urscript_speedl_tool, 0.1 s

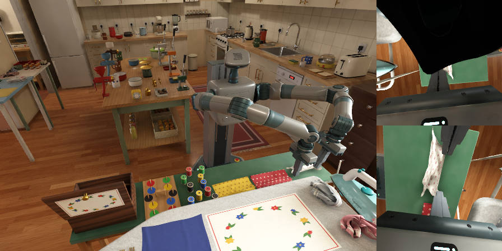R 551 820 784, 1 100 1, 28 0 -96, 0. L 674 797 818, -20 98 -6, -28 0 96, 2. Base. Camera 1633, -2 54 84, 100 3 0

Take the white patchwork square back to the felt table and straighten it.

speedl(in_tool([-0.014, 0.010, 0.000, 0.00, 0.00, 0.00]), a=5) # right
rq_move(253) # right
speedl(in_tool([-0.029, -0.009, -0.002, -0.01, -0.13, 0.00]), a=5) # left
rq_move(255) # left
set_base([0.000, 0.000, 0.00])
